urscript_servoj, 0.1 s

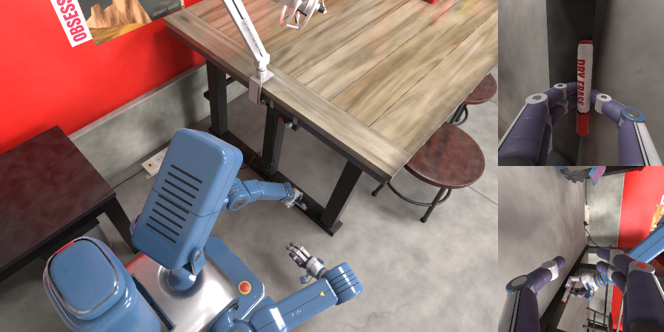R joints 108 18 92 68 -75 -165, 490 -107 173, 0 97 -25, 0 25 97, 46, tips 0 -32 145, 12 31 147, -12 31 147. L joints 92 -15 43 -18 -20 32, 753 76 54, 49 -2 -87, -87 -4 -49, 11, tips 0 18 145, 12 -10 146, -12 -9 147. Torso joints 14. Camera -26 -311 1491, 43 40 -81, 71 -70 3
servoj([1.8770, 0.3221, 1.6003, 1.1816, -1.3145, -2.8740]) # right
rq_move(162) # right
set_thumb([0.000, -0.032, 0.145]) # right
set_index([0.012, 0.031, 0.147]) # right
set_middle([-0.012, 0.031, 0.147]) # right
servoj([1.6070, -0.2551, 0.7545, -0.3138, -0.3472, 0.5592]) # left
rq_move(233) # left
set_thumb([0.000, 0.018, 0.145]) # left
set_index([0.012, -0.010, 0.146]) # left
set_middle([-0.012, -0.009, 0.147]) # left
set_torso([0.014])

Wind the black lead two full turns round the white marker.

rq_move(163) # right
set_thumb([0.000, -0.032, 0.146]) # right
servoj([1.6372, -0.2586, 0.8010, -0.3126, -0.3293, 0.5663]) # left
rq_move(255) # left
set_thumb([0.000, 0.003, 0.139]) # left
set_index([0.012, 0.002, 0.141]) # left
set_middle([-0.012, 0.004, 0.141]) # left
